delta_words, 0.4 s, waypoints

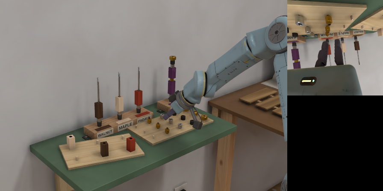R 89 636 1334, -56 75 34, -51 1 -86, 18. Base. Camera 1598, 0 39 92, 100 -1 0

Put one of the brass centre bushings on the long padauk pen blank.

R right 1 down 42 away 3 tipaway 0 B500500500
